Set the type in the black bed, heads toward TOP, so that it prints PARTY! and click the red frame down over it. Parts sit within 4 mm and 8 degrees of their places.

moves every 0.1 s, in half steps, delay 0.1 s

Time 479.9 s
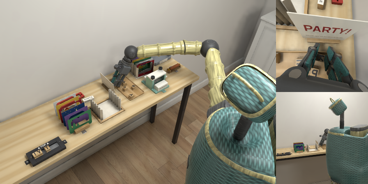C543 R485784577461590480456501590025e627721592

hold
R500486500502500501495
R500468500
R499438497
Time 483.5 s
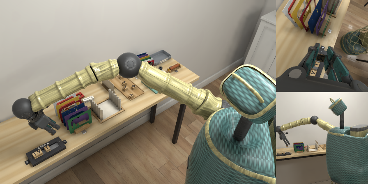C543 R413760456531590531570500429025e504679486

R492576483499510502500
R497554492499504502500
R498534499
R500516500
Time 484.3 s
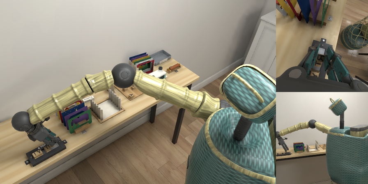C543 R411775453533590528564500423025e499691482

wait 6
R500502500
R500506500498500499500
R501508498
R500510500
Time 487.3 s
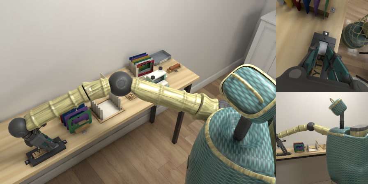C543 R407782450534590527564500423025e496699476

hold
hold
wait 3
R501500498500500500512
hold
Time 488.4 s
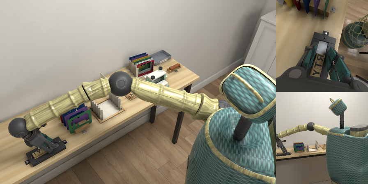C543 R407782449534590527564499423037e496699476

R500474500
R501450503
R506426507502498501500
R517410516502492501500
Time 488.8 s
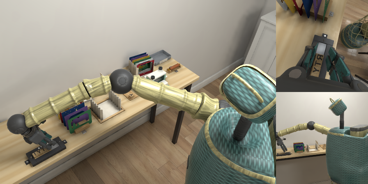C543 R408775450534590527564500423037e497696477

R529406528501486498500
R541418545501482498500
R551434556501476498500
R562450563501472498500
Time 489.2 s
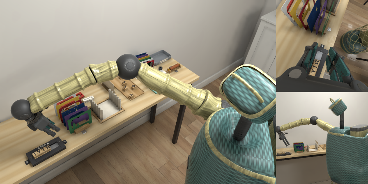C543 R416755459529590533575500433037e506676488

R568462568501470498500
R570476573501468498500
R571488576501466498500
R572494574502466496500
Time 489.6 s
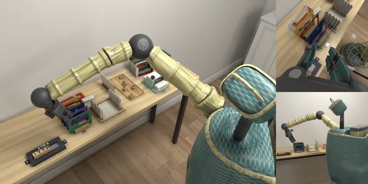C543 R430749473522589539587501451037e517664502

R573496572502468496500
R572498574501468498500
R572500574501466498500e575480587
R572500574503466499500e579486586
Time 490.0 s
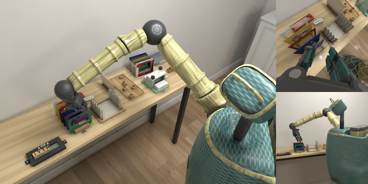C543 R445749489512589545597500474037e532656520

R573498572503468499500
R573498572503468499500
R573498572503466499500
R573498572501466498500
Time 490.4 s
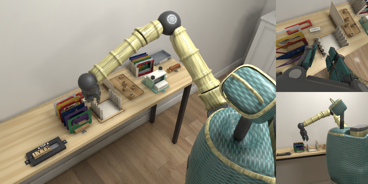C543 R461749505500588548600501500037e551653538

R573498572501468498500
R571498572503468499500
R571498572503468499500e611532581
R571500572503468499500e616546583
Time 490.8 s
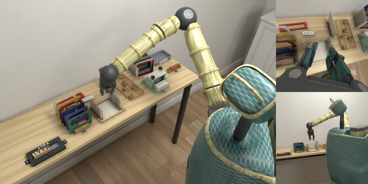C543 R477748521487587547597500526037e573655556

R572502574503468499500
R571506572502468501500
R570512569502468501500
R564524562503472499500
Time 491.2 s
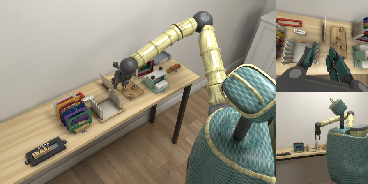C543 R493750537475587543587501549037e601667574

R558536557503476499500
R550546549502478501500
R546564543502480501500
R536578536503484499500e565632531
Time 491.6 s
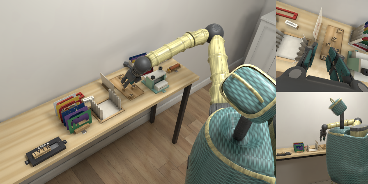C543 R505758549466586538576501565037e625691586

R522582523503488499500e539618520
R511572509e518586513
R505550502500498500500e505548504
R503530499
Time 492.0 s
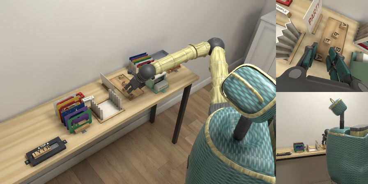C543 R509776554464586536571500571037e635718591

hold
hold
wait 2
R500500500
hold
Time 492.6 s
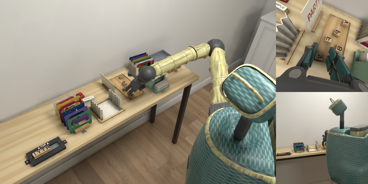C543 R509777554464586536571500570037e635719591

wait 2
R498504499
R496512500500502500500
R498520499
R499526497
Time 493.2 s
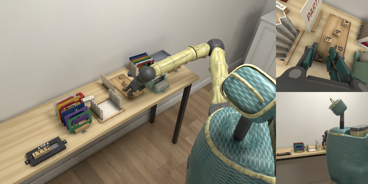C543 R509779554464586537571500570037e634718591

R501522498
R500512500
hold
hold
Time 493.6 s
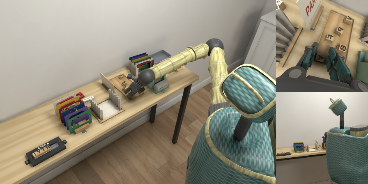C543 R509784554464586537572500570037e633718591

R501498498502500501485
hold
hold
hold
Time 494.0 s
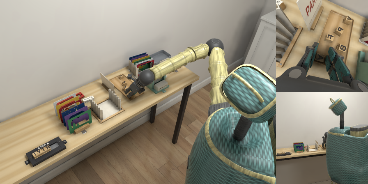C543 R509783554464585537572500570026e634718591

R498498499500500500495
R498486499
R499468497
R498438495500498500500
